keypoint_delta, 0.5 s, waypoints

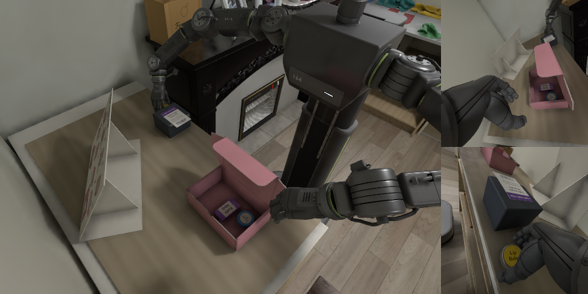R -244 799 993, 17 98 3, -14 5 -99, 65, tips 13 0 104, 18 78 106, 3 78 105, -11 79 102, -23 77 91. L 165 519 292, 4 99 13, 95 1 -31, 35, tips 12 -15 104, 17 -63 106, 3 -64 106, -11 -64 102, -23 -65 92. Base. Camera 824, 1 73 68, 100 -2 0

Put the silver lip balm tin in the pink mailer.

R500500500495502467505499534t500517500i499484500m500483500r500483500l500487501 L500500500504500498496500501t500500500m500500500r500500500l500500500 B500500500
